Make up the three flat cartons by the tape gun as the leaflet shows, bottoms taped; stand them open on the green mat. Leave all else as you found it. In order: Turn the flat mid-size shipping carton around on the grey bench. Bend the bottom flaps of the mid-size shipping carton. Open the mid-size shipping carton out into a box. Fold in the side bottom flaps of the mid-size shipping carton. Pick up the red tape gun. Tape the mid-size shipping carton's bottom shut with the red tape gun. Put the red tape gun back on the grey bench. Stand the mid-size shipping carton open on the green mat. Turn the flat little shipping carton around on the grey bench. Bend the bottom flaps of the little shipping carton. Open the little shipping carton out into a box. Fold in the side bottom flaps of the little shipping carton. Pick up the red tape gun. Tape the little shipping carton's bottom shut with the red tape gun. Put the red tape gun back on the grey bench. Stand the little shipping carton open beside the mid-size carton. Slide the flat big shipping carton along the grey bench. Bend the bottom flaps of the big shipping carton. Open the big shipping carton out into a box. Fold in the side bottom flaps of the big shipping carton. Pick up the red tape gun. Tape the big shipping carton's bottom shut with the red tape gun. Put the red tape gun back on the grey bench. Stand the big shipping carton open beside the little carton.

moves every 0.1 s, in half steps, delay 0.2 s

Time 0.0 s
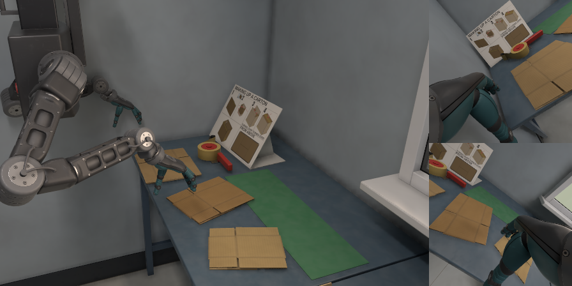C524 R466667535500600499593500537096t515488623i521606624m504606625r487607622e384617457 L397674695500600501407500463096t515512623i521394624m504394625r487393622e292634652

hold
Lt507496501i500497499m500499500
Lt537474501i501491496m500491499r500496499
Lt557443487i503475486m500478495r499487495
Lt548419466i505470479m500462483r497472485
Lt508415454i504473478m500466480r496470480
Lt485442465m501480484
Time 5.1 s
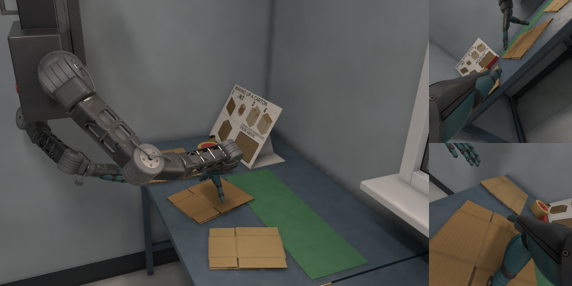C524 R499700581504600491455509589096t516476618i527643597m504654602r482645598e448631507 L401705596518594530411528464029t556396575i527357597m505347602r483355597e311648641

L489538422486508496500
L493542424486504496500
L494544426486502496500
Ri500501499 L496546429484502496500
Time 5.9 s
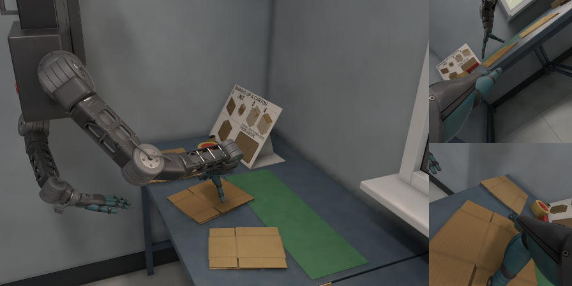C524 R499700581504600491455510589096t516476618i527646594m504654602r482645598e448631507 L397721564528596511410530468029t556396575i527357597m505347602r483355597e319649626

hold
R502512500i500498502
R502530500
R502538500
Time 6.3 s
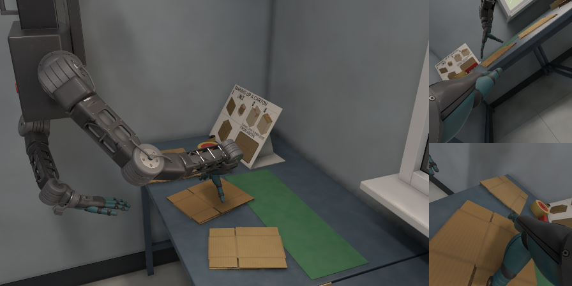C524 R499700581504600491455509589096t516476618i527645595m504654602r482645598e448631507 L397722563528596510410529468029t556396575i527357597m505347602r483355597e320650625

R500534500i500499501
R500528500500500498500
R500526500498500498500
R500518500
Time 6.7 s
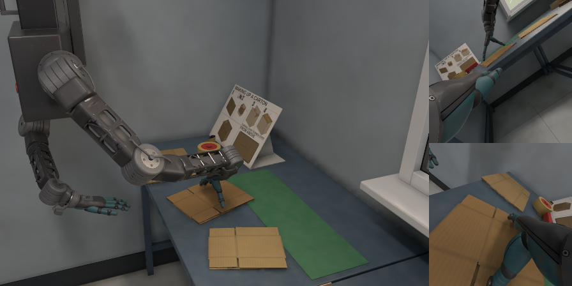C524 R499706581504600491455509589096t516476618i527644596m504654602r482645598e447633510 L397722563527596510410529468029t556396575i527357597m505347602r483355597e320650625

Rm499498502
Rt502501500m498496505 L498500500
Rt504503501m497494507
Rt504504502m496493509
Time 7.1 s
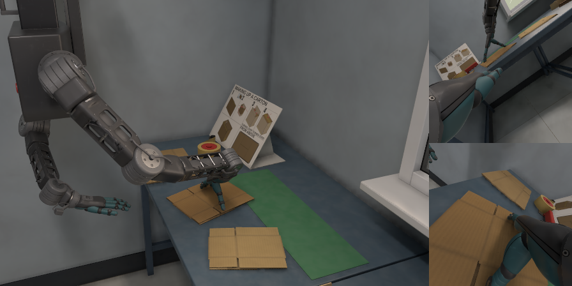C524 R500709582505599491456510589096t517474617i527643597m505655599r482645598e447633511 L397722563527596510410529468029t556396575i527357597m505347602r483355597e320649625

R495514495498506500500t504504502m495491509
R489518492498518500500t504503502m494491510
R483520490498530502500
R480518485496538501500
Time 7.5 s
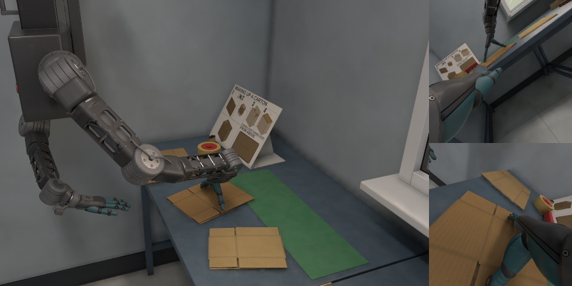C524 R500709582505600492457509590096t518474617i527643597m506654601r482645598e447633511 L397722563528596510410529468029t556396575i527357597m505347602r483355597e320650625

R478518485496542501500
R478518487498544502500t499505503m498504494
R478518487496544501500t498506502m498504494
R474518486498542502500t501506502m498504494
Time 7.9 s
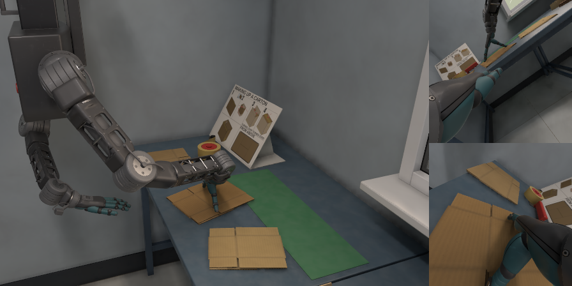C524 R497709581502600491480509598096t516473616i527643597m505655601r482645598e442635504 L397722564527596510410529468029t556396575i527357597m505347602r483355597e320650625

R471516490500542502500t504506503m499500499
R473514490500542502500m499495506r499498502
R475512492502542502500i499498504m501490512r499497504
R475512492502540502500
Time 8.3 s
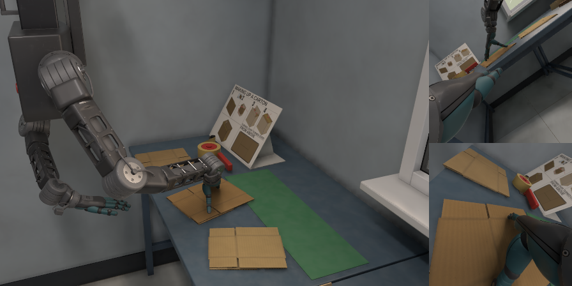C524 R493710579500599489509511599096t507474615i527644595m503659594r483646596e436637498 L397722563527596510410529468029t556396575i527357597m505347602r483355597e320650625

R475514492500540502500t506503503i499499501m500494508r500499501
R475516492498542502500t504502502i499501498
R475516492498542502500i500504495m496495507r500500499
R475514492500542502500t504504502i500502496m493493508
